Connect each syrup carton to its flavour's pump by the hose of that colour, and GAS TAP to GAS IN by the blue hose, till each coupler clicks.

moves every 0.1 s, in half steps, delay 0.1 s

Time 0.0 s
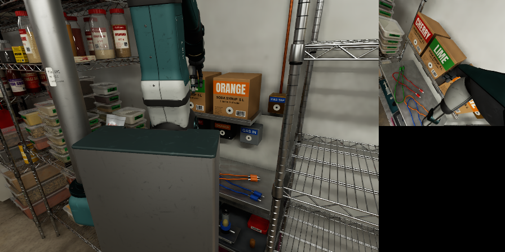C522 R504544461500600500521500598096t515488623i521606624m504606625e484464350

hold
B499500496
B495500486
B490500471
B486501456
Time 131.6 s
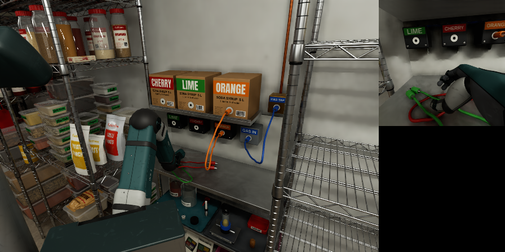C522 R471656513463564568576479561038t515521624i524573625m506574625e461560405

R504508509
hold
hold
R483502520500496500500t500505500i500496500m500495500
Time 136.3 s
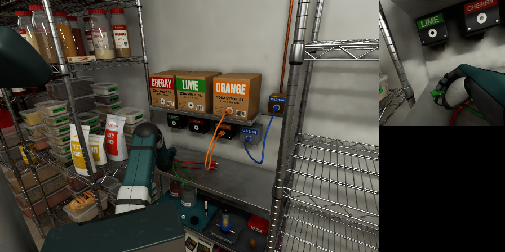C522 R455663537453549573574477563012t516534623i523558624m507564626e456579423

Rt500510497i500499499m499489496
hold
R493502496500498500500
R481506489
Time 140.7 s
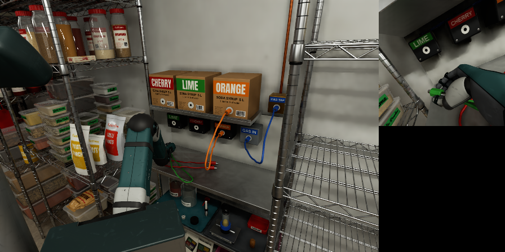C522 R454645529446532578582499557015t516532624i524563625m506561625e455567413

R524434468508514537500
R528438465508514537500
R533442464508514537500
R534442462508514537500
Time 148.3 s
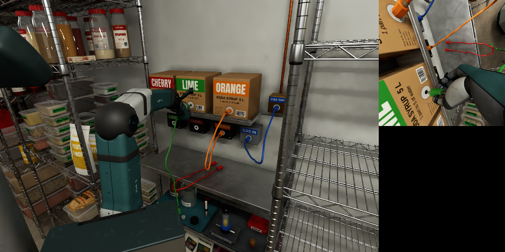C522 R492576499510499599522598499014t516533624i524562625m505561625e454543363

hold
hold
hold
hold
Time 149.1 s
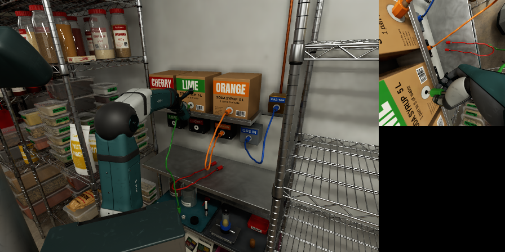C522 R492576499510499599522598499014t516533624i524562625m505561625e454543363

hold
hold
hold
hold
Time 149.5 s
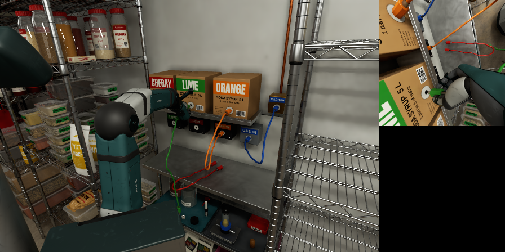C522 R492576499510499599522598499014t516533624i524562625m505561625e454543363

hold
hold
hold
hold
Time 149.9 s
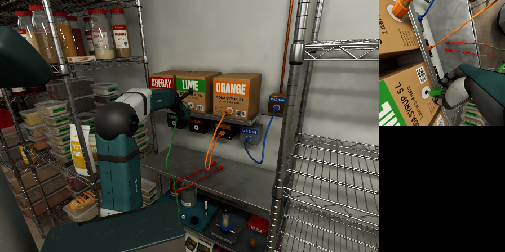C522 R492576499510499599522598499014t516533624i524562625m505561625e454543363

hold
R501500503
R501500505
R501500510
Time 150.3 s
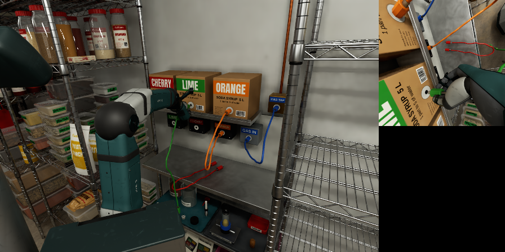C522 R492576500510499599522598499014t516533624i524562625m505561625e454543363

R503500511
R504500509
R505500508
R505498508
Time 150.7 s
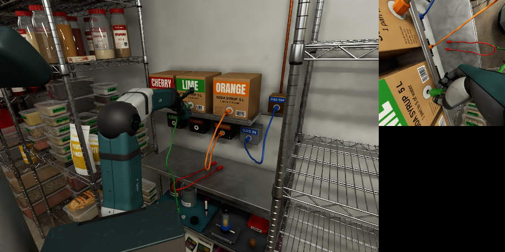C522 R493576502510499599522598499014t516533624i524562625m505561625e454543365

R507498509498500499500
R507500509
R500500500500500500500
hold
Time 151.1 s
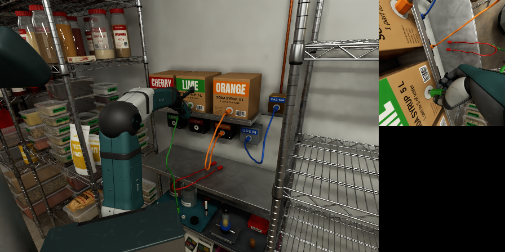C522 R493576502510499599522597498014t515533624i524562625m505561625e455543366

hold
hold
hold
hold
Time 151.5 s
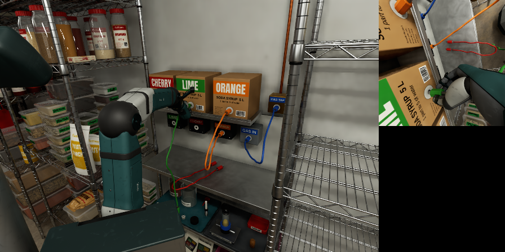C522 R493576502510499599522598499014t516533624i524562625m505561625e455543366

hold
hold
R502506501
R501510503
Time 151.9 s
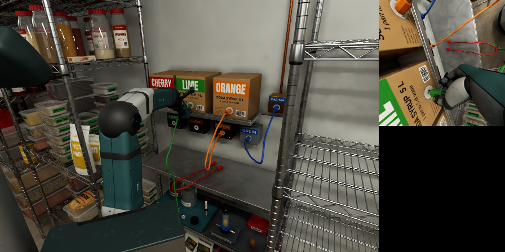C522 R493576502510499599522598499014t516533624i524562625m505561625e455543366

R498506503
R495500504502500501500
R495496504
R497494505
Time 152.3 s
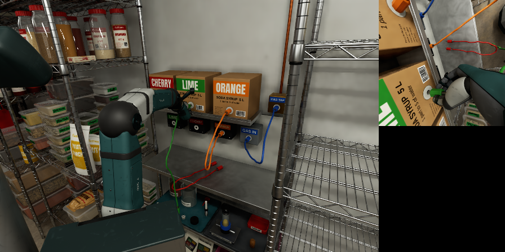C522 R493577503510498599522598499014t516533624i524562625m505561625e455543366

R499492502499500502500
R500492500
R503492499498500499500
R505494499
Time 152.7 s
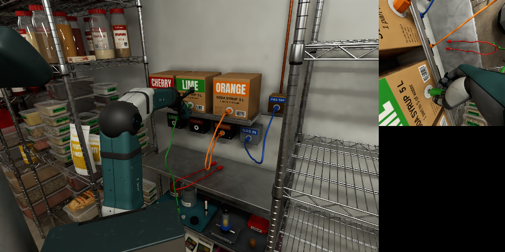C522 R493576503511499599521598499014t516533624i524562625m505561625e455543366

R505496499
R505498499501500498500
R505502499499500497500
R505504499
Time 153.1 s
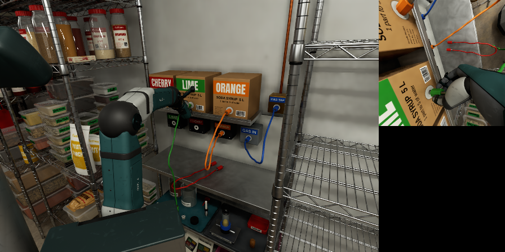C522 R494576502510499599522597498014t517533624i524562625m505561624e455543366

R503506499
R499508502
R498508503502500501500
R497504505
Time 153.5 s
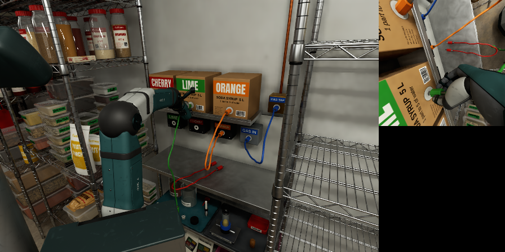C522 R494577503510499599523597499014t516533624i524562625m505561625e455543366

R500498504
R501494505
hold
hold
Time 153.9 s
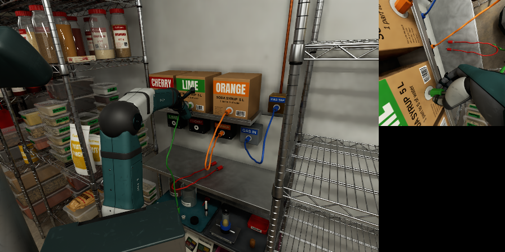C522 R494577503510499599523597499014t516533624i524562625m505561625e455543367

R501498503
hold
hold
hold
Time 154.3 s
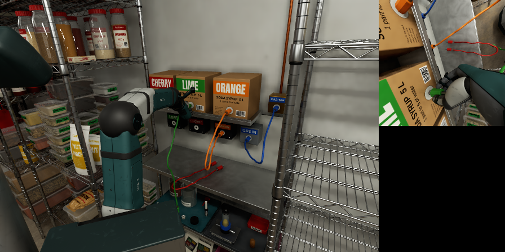C522 R494576503510499599523597499014t516533624i524562625m505561625e455543367

R500500507t502521492i497485494m501489495
R502500513t503528488i497481492m500486493
R504500516t503529487
R507500516
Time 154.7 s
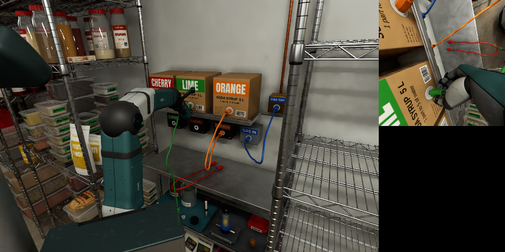C522 R494577504510499599522597498013t515533624i524561625m506561625e455544368

R507500516m500485493
R508500518t505529488
R508500521500500500500
R510498522t504531487i497485495m498485493
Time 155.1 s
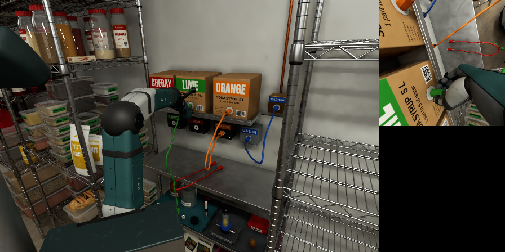C522 R495577505510499599523597498013t514533624i524561624m507561625e456544369

R512496523
R514496524501500498500
hold
hold
